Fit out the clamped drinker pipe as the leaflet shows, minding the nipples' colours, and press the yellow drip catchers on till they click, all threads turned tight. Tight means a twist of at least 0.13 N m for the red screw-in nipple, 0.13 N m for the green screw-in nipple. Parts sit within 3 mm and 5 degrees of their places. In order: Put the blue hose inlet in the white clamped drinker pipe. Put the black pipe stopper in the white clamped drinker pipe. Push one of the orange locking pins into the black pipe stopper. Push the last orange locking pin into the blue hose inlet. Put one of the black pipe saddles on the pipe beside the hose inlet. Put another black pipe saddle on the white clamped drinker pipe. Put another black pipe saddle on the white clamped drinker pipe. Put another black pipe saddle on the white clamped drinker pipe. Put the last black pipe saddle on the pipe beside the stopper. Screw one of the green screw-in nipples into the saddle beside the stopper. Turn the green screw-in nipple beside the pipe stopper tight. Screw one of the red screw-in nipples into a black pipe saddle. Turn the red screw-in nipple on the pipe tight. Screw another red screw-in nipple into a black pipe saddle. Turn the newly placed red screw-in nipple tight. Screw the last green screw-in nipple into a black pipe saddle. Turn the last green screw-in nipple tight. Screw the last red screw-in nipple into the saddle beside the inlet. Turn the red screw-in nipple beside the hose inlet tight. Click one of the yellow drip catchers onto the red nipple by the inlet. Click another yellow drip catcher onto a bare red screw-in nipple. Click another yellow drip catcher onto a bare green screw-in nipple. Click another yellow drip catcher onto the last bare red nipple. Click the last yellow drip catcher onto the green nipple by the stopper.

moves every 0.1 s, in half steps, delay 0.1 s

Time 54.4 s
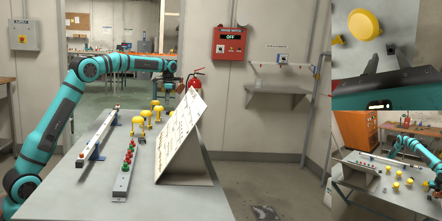C514 R512603680500600499498501600048

hold
R500508500
hold
hold
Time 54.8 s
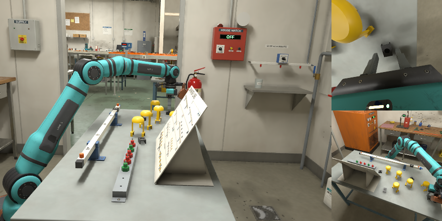C514 R512607681500600499501501600048

hold
R498506498502498498500
R498516498
R498530498
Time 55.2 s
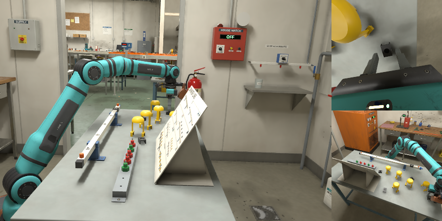C514 R513608681500600500501500600048

R498538500
R498538500
R498530500
R498516498
